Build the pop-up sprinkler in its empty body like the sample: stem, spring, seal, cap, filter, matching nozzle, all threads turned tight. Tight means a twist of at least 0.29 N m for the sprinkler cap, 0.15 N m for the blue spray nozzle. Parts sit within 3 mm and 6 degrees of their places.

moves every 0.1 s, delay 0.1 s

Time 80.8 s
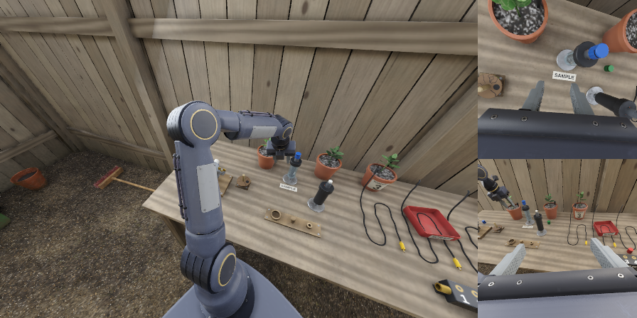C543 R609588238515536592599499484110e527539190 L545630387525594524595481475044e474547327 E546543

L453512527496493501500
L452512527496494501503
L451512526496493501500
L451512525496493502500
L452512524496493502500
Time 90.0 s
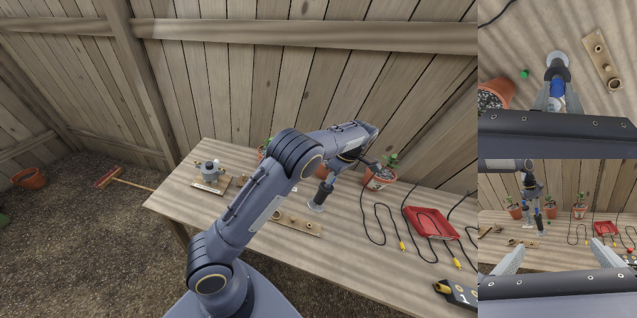C543 R609588238515536592599499484110e527539191 L595629355500600500413500451024e529556315 E546543

L499502500500554500500
L499502500500555500500
L499502500500555500500
L499502500500555500500
L499502500500555500500
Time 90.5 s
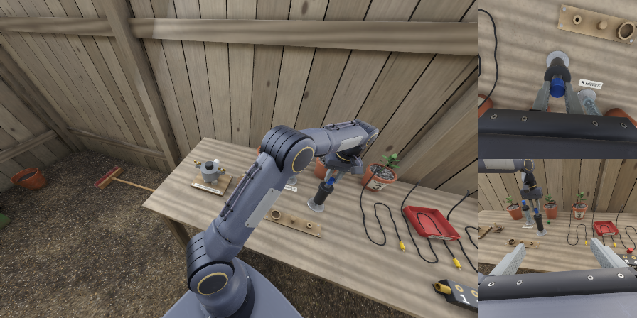C543 R609588238515536592599499484110e527539191 L595629355500600500410500544024e526557320 E546543

L499502500500555500500
L499502500500555500500
L499502500500554500500
L499502500500555500500
L499502500501555500500
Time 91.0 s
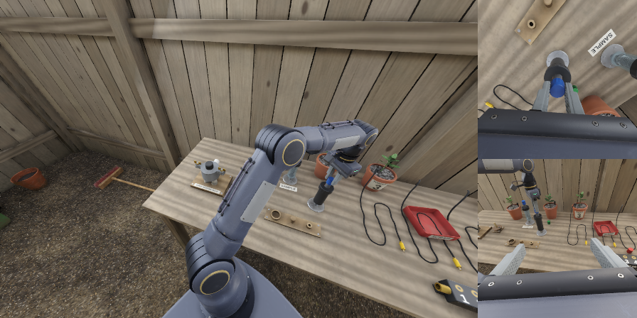C543 R609588238515536592599499484110e527539191 L595629355500600500479500598024e524558324 E546543

L499502500501555500500
L499502500500555500500
L499502500500555500500
L499502500501555500500
L499502500500555500500
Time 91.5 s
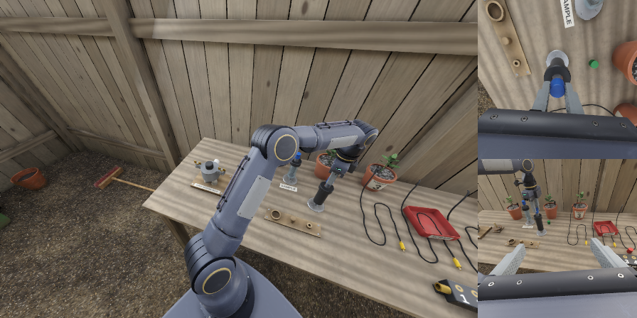C543 R609588238515536592599499484110e527539191 L595629355500600500570500571024e522561329 E546543

L499502500500555500500
L499502500500556500500
L499502500500555500500
L499502500500555500500
L499502500500554500500
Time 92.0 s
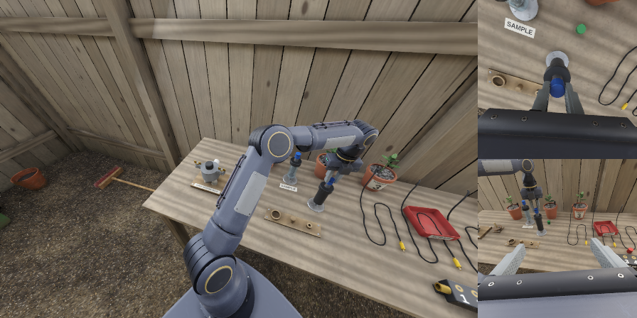C543 R609588238515536592599499484110e527539191 L595629355500600500595500470024e520564334 E546543

L499502500500555500500
L499502500500551500500
L499502500500533500500
hold
hold
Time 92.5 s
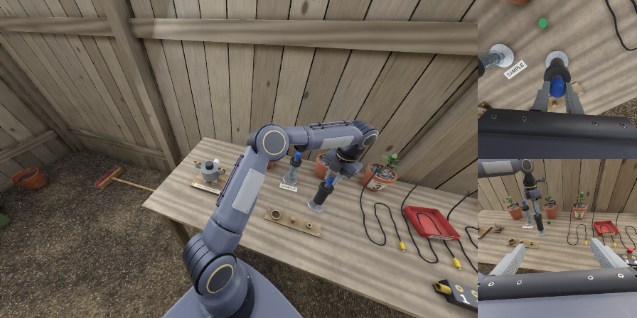C543 R609588238515536592599499484110e527539191 L595629355500600500547500412024e519566336 E546543

hold
L499501500500500500510
L499500500500496500509
L499500500501478500500
L499500500501458500500
L499498499500449500500
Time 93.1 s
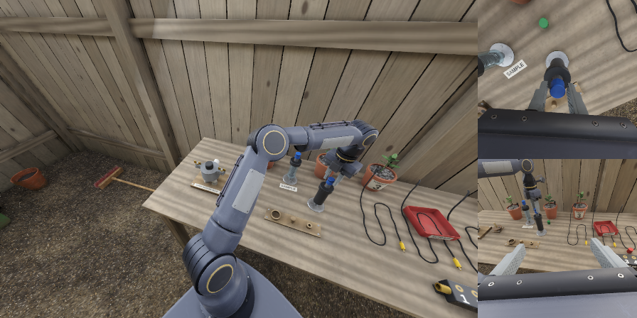C543 R609588238515536592599499484110e526539190 L595630355500600500564501424034e519565335 E546543

L498498500500446499500
L499499500500446499500
L499499499500446500500
L499499499500447500500
L499499500500446500500
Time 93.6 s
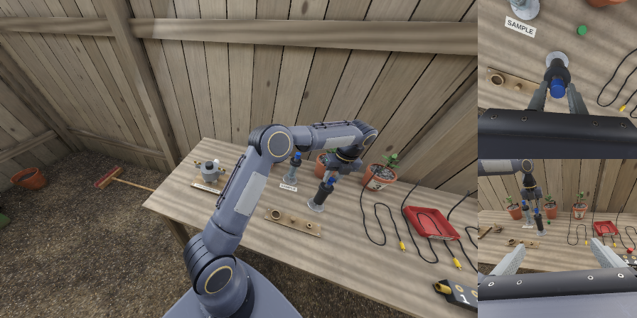C543 R608588238516536592599499484110e526539190 L594629355500600500600500502033e520562332 E546543

L499499500500446500500
L499499500500447500500
L499499499500446500500
L499500499500445500500
L499499499500446500500
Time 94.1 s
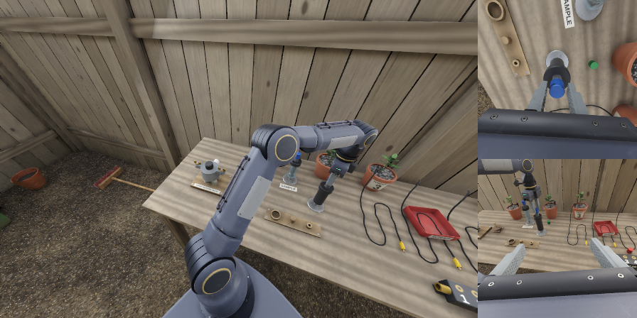C543 R608588238516536592599499484110e526539190 L594629355500600500553500585033e522560327 E546543

L499499500500447500500
L499499500500447500500
L499500500500446500500
L499500499500447500500
L499499499500447500500
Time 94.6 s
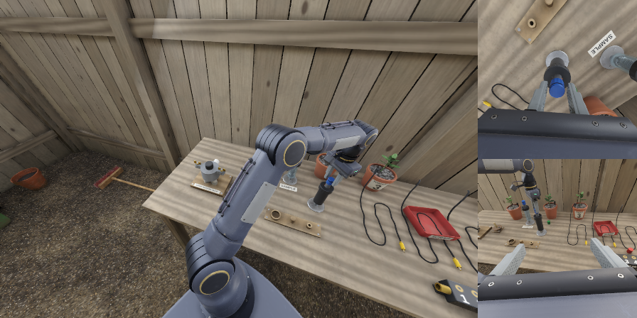C543 R608588238516536592599499484110e526539190 L594629355500600500450500586033e525558321 E546543

L499499500500446500500
L499499500500446500500
L499500499500445500500
L499499499500446500500
L499499499500447500500
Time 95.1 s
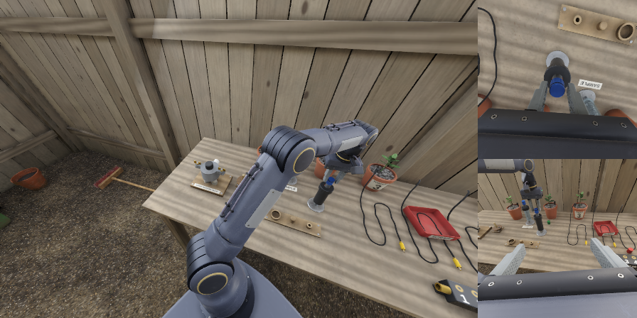C543 R608588238516536592599499484110e526539190 L594629355500600500401500514033e527557317 E546543

L499500500500447500500
L499500500501447500500
L499499500501450500500
L499499499500468500500
L499499500500487500500
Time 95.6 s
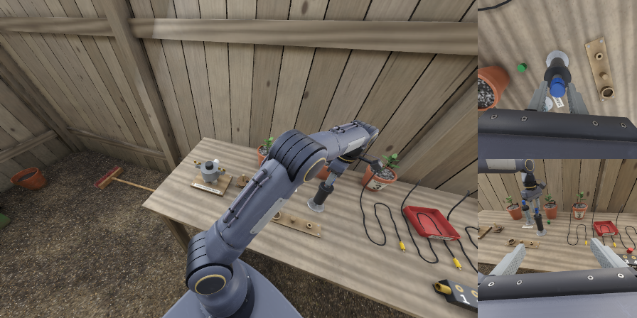C543 R608588238516536592599499484110e526539191 L594629355499600500431500427033e530557312 E546543

hold
L499499500500500499481
hold
hold
hold
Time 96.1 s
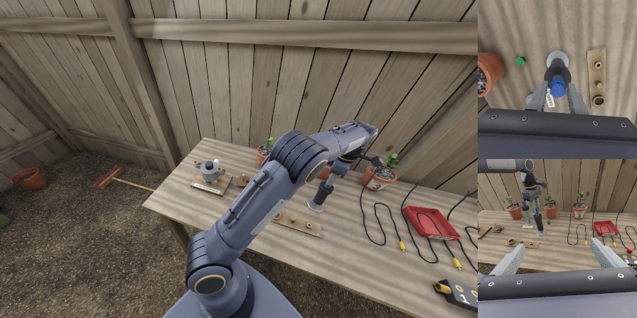C543 R608588238515536592599499484110e526539191 L594629355500600500440500420025e531556312 E546543

hold
hold
L499500500500504500500
L499500500500522500500
L499500500500542500500
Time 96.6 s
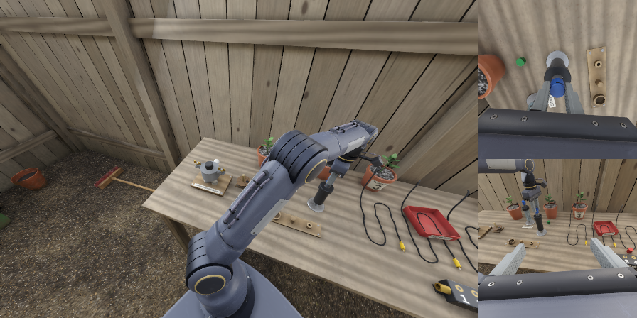C543 R609588238515536592599499484110e526539191 L594629355500600500431500428024e530556312 E546543

L499500500500552500500
L499500500500554500500
L499500500500554500500
L499500500501555500500
L499500499501554500500
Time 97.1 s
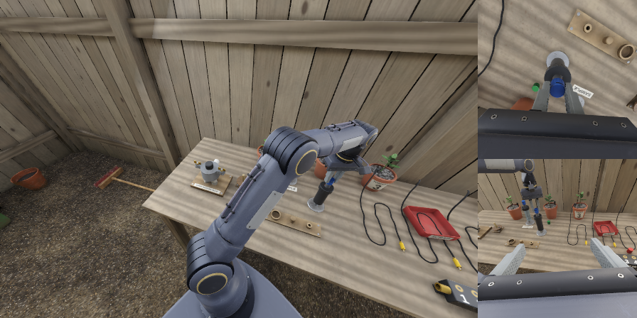C543 R609588238515536592599499484110e527539191 L595629355500600500400500508024e528557317 E546543

L498500499500553500500
L498500500500554500500
L498500500500553500500
L498500500500553500500
L498500500500554500500
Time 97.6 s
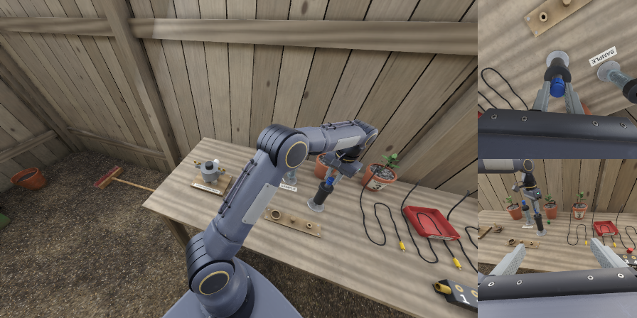C543 R608588238515536592599499484110e526539191 L594629355500600500452500588024e524558322 E546543

L498500500500554500500
L499500500501554501500
L499500500501553501500
L499500500500554500500
L499500500500555500500
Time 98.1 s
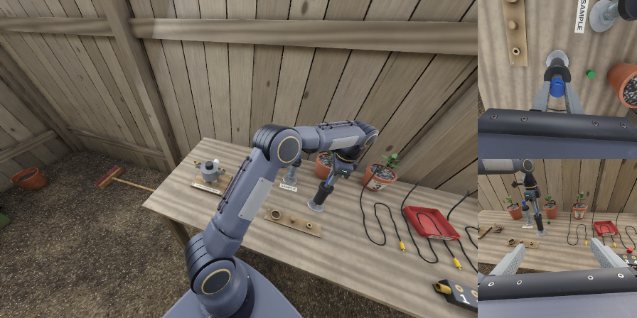C543 R608588238515536592599499484110e526539191 L595629355500600500556500583024e522560328 E546543

L499500500500554500500
L499500500500554500500
L499500500500554500500
L499500500500553500500
L499500500500553500500
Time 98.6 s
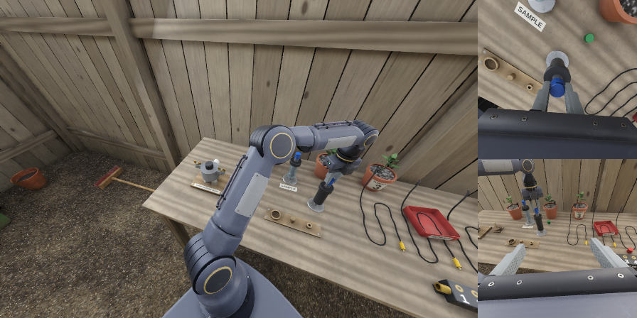C543 R609588238515536592599499484110e526539191 L595629355499600500600501509024e521562331 E546543

L499500500500554500500
L499500500500553500500
L499500500500555500500
L499500500500551500500
L499500500500532500500
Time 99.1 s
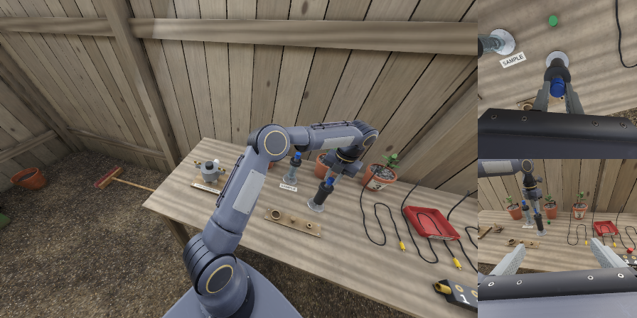C543 R609588238515536592599499484110e527539191 L594629355500600500562500422024e519565335 E546543

hold
hold
hold
L499500500500500500510
L499500500500500500509
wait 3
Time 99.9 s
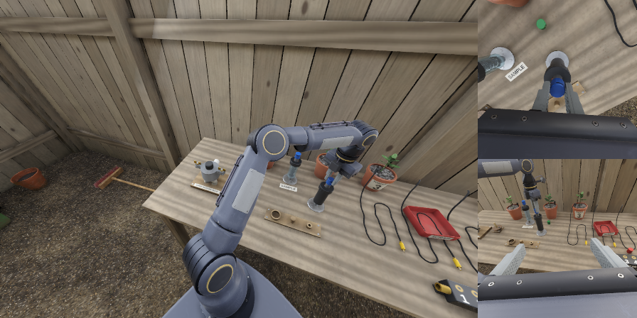C543 R609588238515536592599499484110e527539191 L594630355500600500546500411030e519566336 E546543

hold
L499498499500488500500
L499498499500467500500
L499499499500452499500
L499499499500446499500
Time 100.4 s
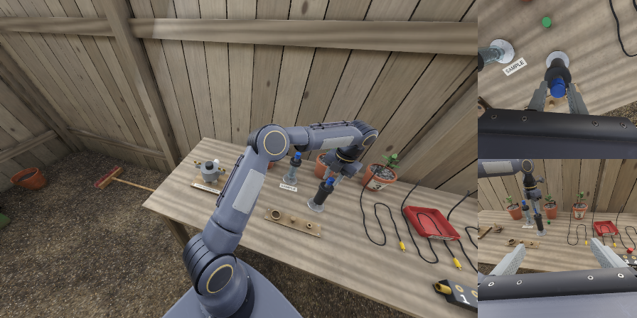C543 R608588238515536592599499484110e526539190 L594629355499600500564500423033e519565335 E546543

L499499499500446500500
L500499500500445500500
L499500500500447500500
L499499499500447500500
L499499499500446500500e503497495
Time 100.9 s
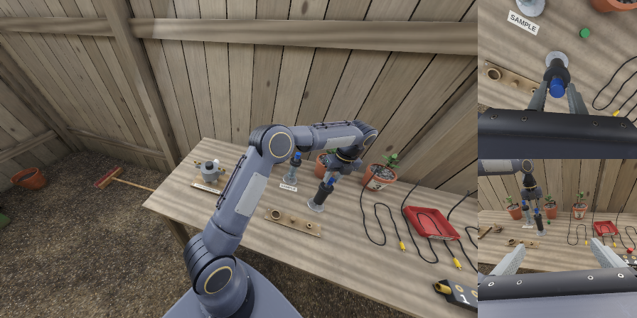C543 R608588238516536592599499484110e526539190 L594630355500600500598500521033e520561330 E546543

L499499500500447500500
L499500500500446500500
L499499499500446500500
L499499499500447500500
L499499500500446500500
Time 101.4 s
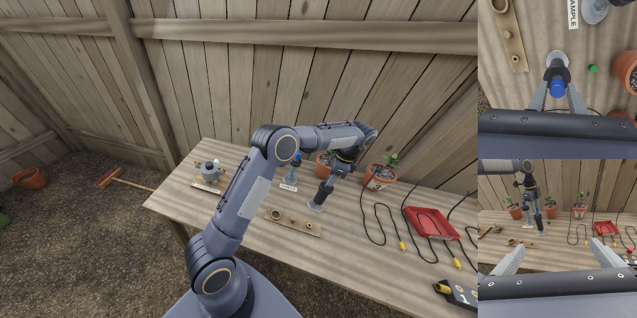C543 R608588238515536592599499484110e526539190 L594630355500600500536500593033e522559326 E546543

L499499500500445500500
L499499499500447500500
L499499499500447500500
L499499500500447500500
L499499500500446500500
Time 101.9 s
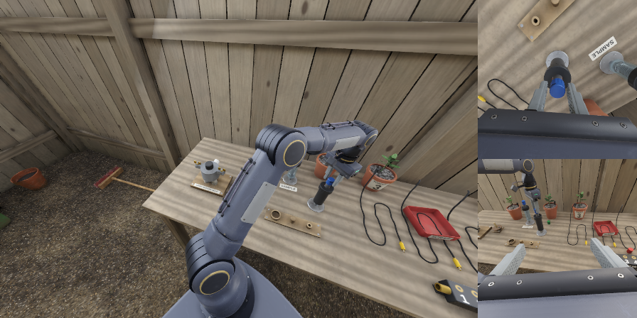C543 R608588238515536592599499484110e526539190 L594630355500600500449500586033e524558322 E546543

L499500500500445500500
L499500499500446500500
L499499499500447500500
L499499499500446500500
L499499500500446500500
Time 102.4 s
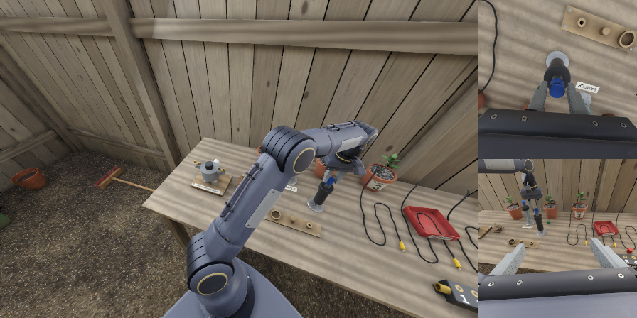C543 R608588238516536592599499484110e526539190 L594630355500600500400500505033e527557317 E546543

L499500500500447500500
L499500500501446500500
L499499500501458500500
L499499499500480500500
L499499500500494500500
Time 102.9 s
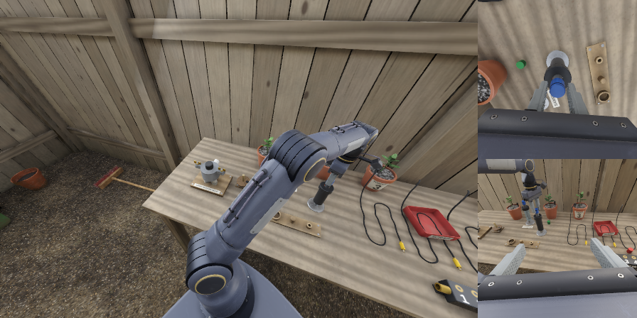C543 R608588238515536592599499484110e526539191 L594630355499600500439500421033e530557312 E546543

hold
L499499499500500499481
hold
L499499499500501500500
hold
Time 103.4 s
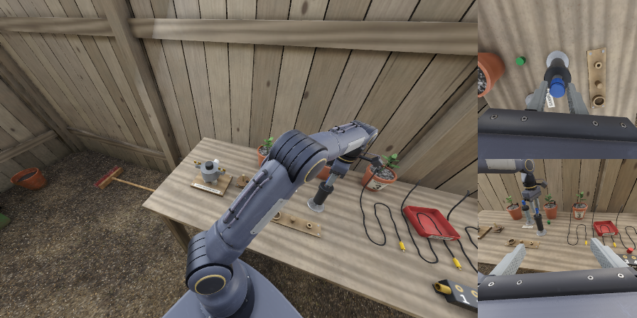C543 R608588238515536592599499484110e526539191 L594630355500600500441500420033e530556312 E546543

L499500500
hold
L499500500500512500500
L499500500500533500500
L499500500500548500500
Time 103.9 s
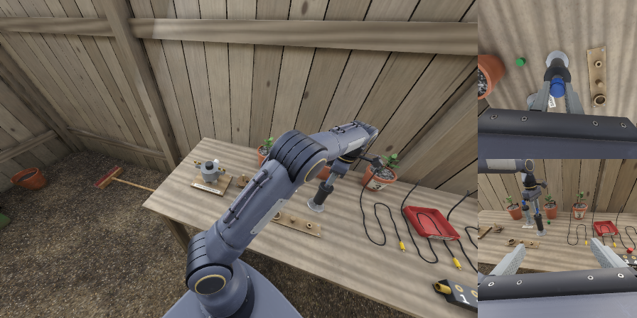C543 R609588238515536592599499484110e526539191 L594630355500600500435500424024e530557313 E546543

L499500500500552500500
L499500500500553500500
L499500500500553500500
L499500500500554500500
L499500500500555500500
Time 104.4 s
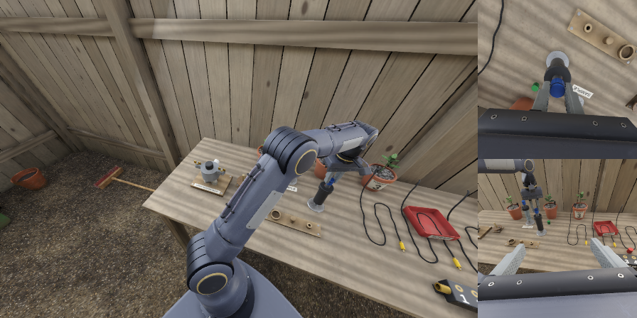C543 R609588238515536592599499484110e527539191 L595630355500600500400500507024e527557317 E546543

L499500500500554500500
L499500500500553500500
L499500500500553500500
L499500500500554500500
L499500500500554500500
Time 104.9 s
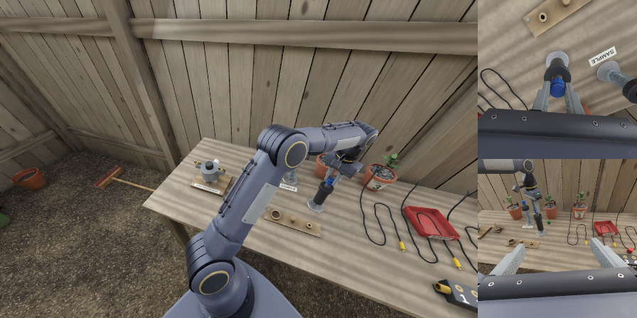C543 R609588238515536592599499484110e527539191 L595630355500600500452500588024e524558323 E546543

L499500500500554500500
L499500500500553500500
L499500500500554500500
L499500500500554500500
L499500500500555500500
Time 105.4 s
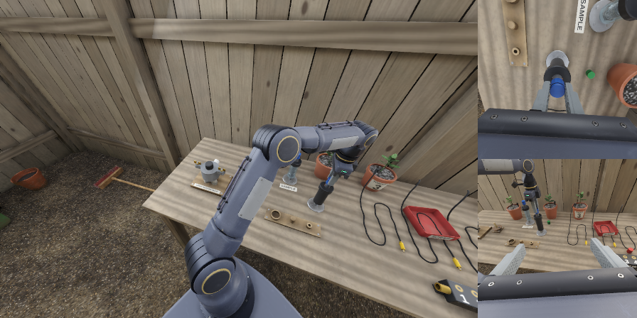C543 R609588238515536592599499484110e527539191 L595630355500600500546500589024e522560327 E546543

L499500500500554500500
L499500500500555500500
L499500500500554500500
L499500500500554500500
L499500500500554500500
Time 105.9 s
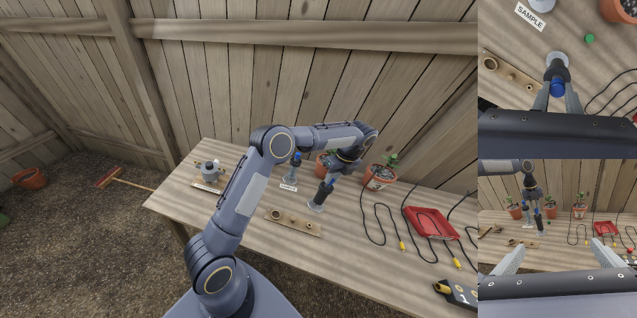C543 R609588238515536592599499484110e527539191 L595630355499600500600501499024e520563333 E546543

L499500500500553500500
L499500500500553500500
L499500500500553500500
L499500500500543500500
L499500500500521500500
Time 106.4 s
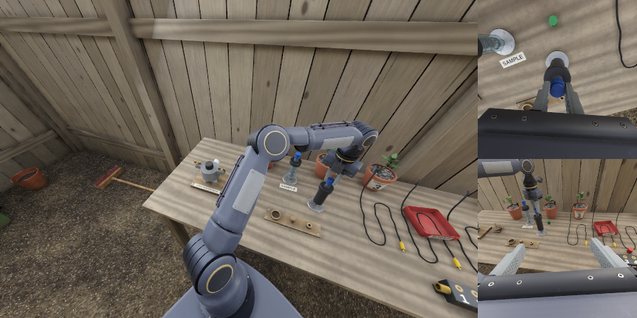C543 R609588238515536592599499484110e527539190 L595630355499600500555500417024e519566336 E546543

hold
hold
L499500500500500500510
L499500500500496500509
L499500500500478500500
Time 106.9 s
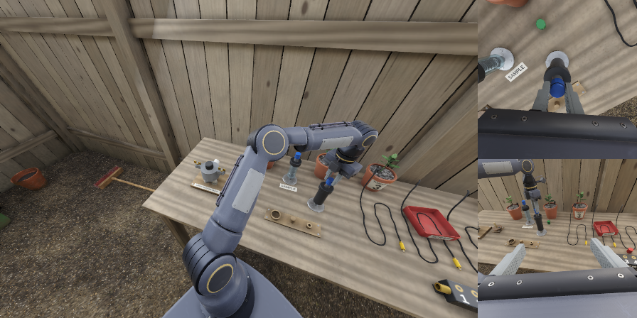C543 R609588238515536592599499484110e527539191 L595630355499600500545500411024e519566337 E546543

L499499499500458499500
L499498498501448499500
L499499499501445500500
L499499499500446500500
L499499500500447500500
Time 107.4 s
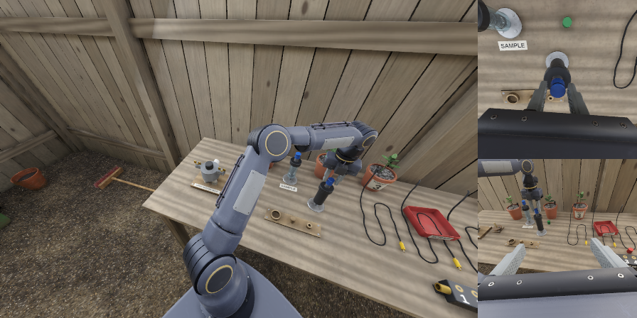C543 R608588238516536592599499484110e526539190 L594630355500600500593500463034e519563333 E546543

L499499500500447500500
L499499500500446500500
L499499499500447500500
L499499499500446500500
L499499499500447500500
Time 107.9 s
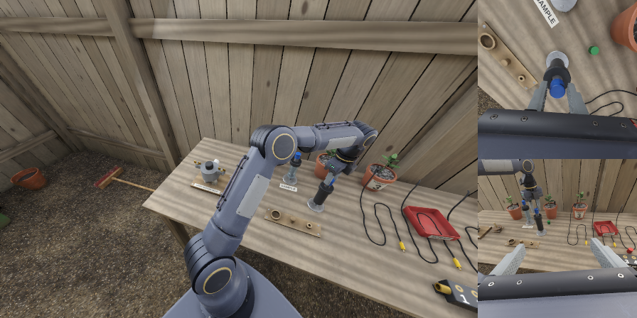C543 R608588238516536592599499484110e526539190 L594630355500600500577500564033e522560328 E546543

L499499500500445500500
L499499500500446500500
L499499500501446500500
L499499499501447500500
L499500499500446500500
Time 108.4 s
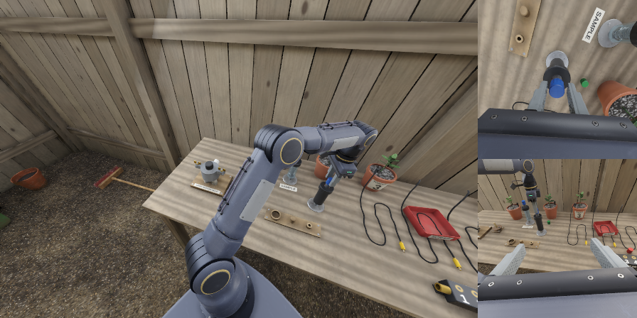C543 R608588238516536592599499484110e526539190 L594630355500600500498500600033e523559324 E546543

L499500499500447500500
L499499500500446500500
L499499500500445499500
L499499499500446499500
L499499499500447500500
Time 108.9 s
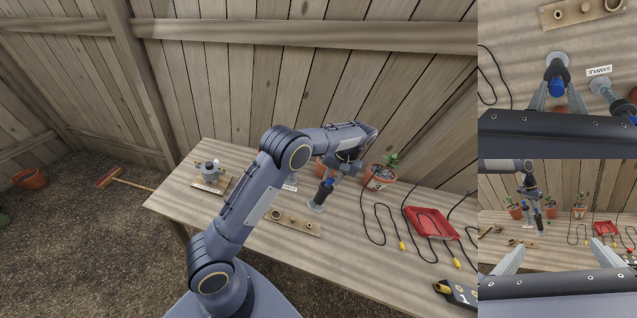C543 R608588238516536592599499484110e526539190 L594630355500600500415500553033e526557319 E546543

L499499499500447500500
L499500500500446500500
L499500500500446500500
L499499500500446500500
L499499500500450500500
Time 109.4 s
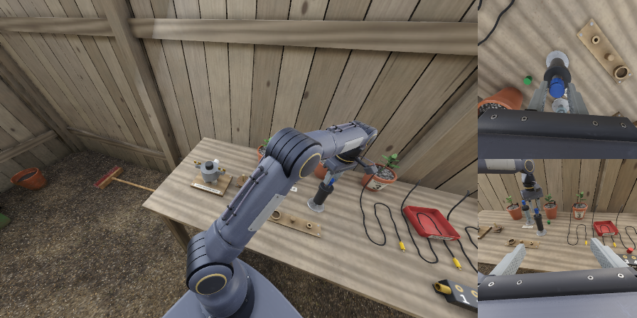C543 R608588238516536592599499484110e526539190 L594630355500600500409500458033e529557314 E546543

L499499499500468500500
hold
hold
L499500500501500500481
hold
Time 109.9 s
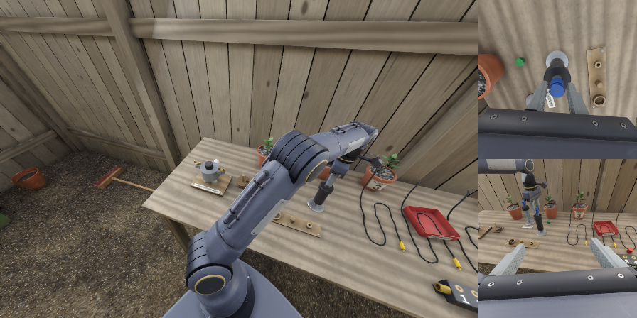C543 R608588238515536592599499484110e526539190 L594630355500600500439500421033e531557312 E546543

hold
hold
hold
hold
L499499500500504500500
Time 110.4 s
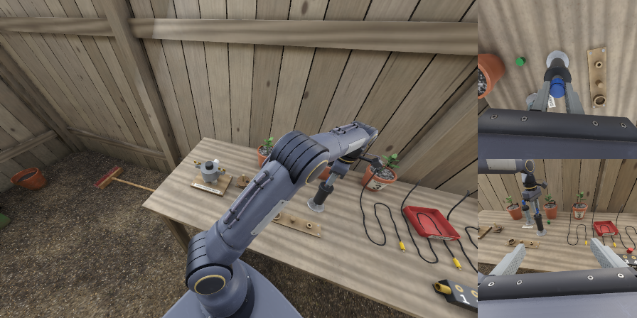C543 R608588238515536592599499484110e526539190 L594630355500600501439500421024e531557311 E546543

L499499500500521500500
L499499500500539500500
L499499500500549500500
L499499500499550500500
L499499500500550500500
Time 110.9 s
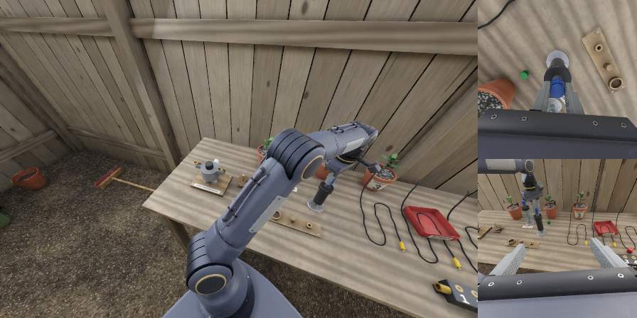C543 R608588238515536592599499484110e526539191 L595630355500600501409500459024e529557314 E546543

L499499500500550500500
L499499500500550500500
L499499500500551500500
L499499500500552500500
L499499500500550500500
